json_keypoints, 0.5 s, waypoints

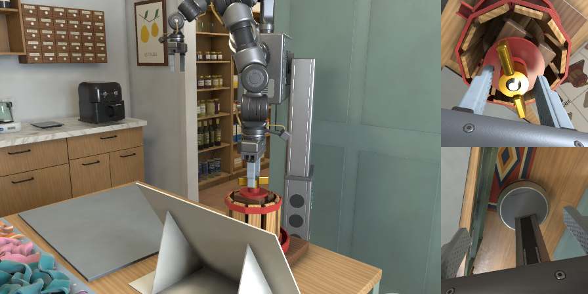R 448 -9 521, 0 0 -100, 0 -100 0, 110. L -33 631 229, 0 0 -100, 4 100 0, 48. Base. Camera -219 1647 563, 26 -94 -22, -96 -27 0
{"right": {"points": [447.4, -9.5, 641.3, 447.7, 55.5, 521.3, 447.9, -74.5, 521.3]}, "left": {"points": [-32.1, 631.0, 348.8, -31.1, 665.0, 228.8, -34.1, 596.9, 228.9]}, "base": [0.0, 0.0, 0.000]}

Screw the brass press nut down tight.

{"right": {"points": [447.4, -9.8, 641.3, 447.7, 55.3, 521.4, 447.8, -74.7, 521.3]}, "left": {"points": [-30.6, 607.2, 413.6, -29.6, 641.1, 293.6, -32.6, 573.0, 293.6]}}
